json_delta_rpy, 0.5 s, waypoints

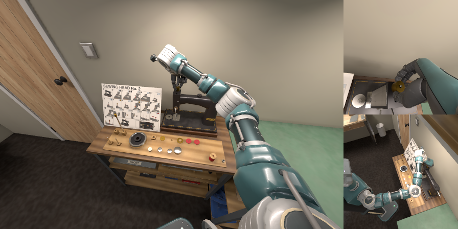R 687 -275 299, 0 0 -100, 56 -83 0, 22, tips 14 27 125, 24 63 126, 6 65 126, -10 41 57, -22 40 52. Base. Head -21 44. Camera 133 -32 654, 67 -25 -69, -35 -94 0

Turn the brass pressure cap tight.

{"arm": {"position": {"x": -1.9, "y": 0.7, "z": 0.0}, "rotation": {"roll": 0.2, "pitch": 0.2, "yaw": 44.6}, "grip": 0.36, "thumb": {"thumb_x": 0.4, "thumb_y": -5.8, "thumb_z": 0.0}, "index": {"index_x": -0.4, "index_y": 8.6, "index_z": -0.4}, "middle": {"middle_x": 0.0, "middle_y": 5.3, "middle_z": 0.0}, "ring": {"ring_x": 0.0, "ring_y": -0.4, "ring_z": 3.1}, "little": {"little_x": 1.0, "little_y": -0.9, "little_z": 4.0}}, "base": {"forward": -0.1, "left": 0.0, "turn_left": 0.0}}
